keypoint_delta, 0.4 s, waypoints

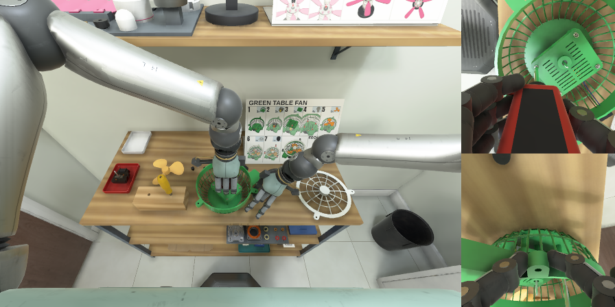R 96 610 319, -46 88 10, -22 0 -98, 13, tips 0 -16 145, 23 86 142, 0 14 146, -23 78 145. L -14 515 309, -1 100 2, 2 -2 100, 35, tips 0 26 144, 23 -21 146, 0 -27 146, -23 -26 146. Base. Head 0 50. Camera 700, 0 77 64, 100 0 0

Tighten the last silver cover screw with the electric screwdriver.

R500499500497501487503501512t500527487i500499500m500456467r500500500 L499506499501500486501499516t500457475i500522492m500525491r500526491 B500500500
